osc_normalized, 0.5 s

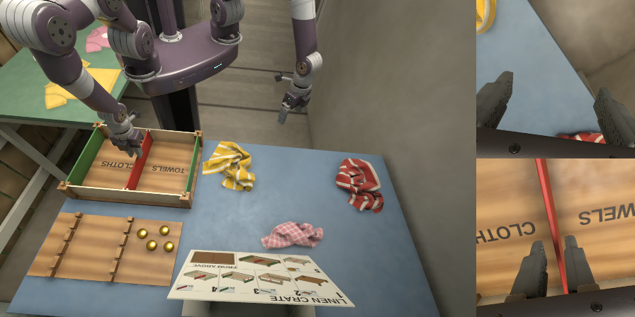R 162 -351 914, 0 0 -100, 71 71 -1, 24. L 454 196 1022, 0 0 -100, 0 100 0, 94. Base. Camera 767 -408 1644, -38 40 -83, 66 75 6

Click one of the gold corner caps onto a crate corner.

[0.291, -0.175, 0.121, 0.000, 0.000, 0.000, -0.14, 0.000, 0.000, 0.000, 0.000, 0.000, 0.000, -1.00, 0.000, 0.000, 0.000]
